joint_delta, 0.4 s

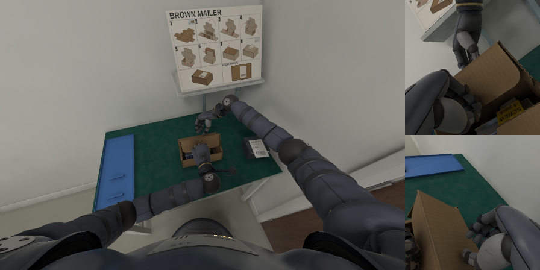R joints 56 15 -58 61 84 -66 -21, 583 6 909, -33 18 -93, 53 84 -3, 16, tips 15 33 124, 21 64 126, 4 64 125, -12 64 121, -27 67 109. L joints 20 10 -71 100 -50 -88 82, 486 3 877, 56 14 -81, -79 -18 -58, 0, tips 14 -42 123, 21 -51 125, 4 -49 125, -12 -51 121, -27 -52 109. Torso joints 765. Base. Head 0 52. Camera 125 0 1469, 62 0 -79, 0 -100 0

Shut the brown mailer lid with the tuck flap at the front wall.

R458514522521546495302506t501493502i500501499m500500500r500500500 L493504461439415522567500t500498499i500500500r500500500l500500500 B500500500 E500499
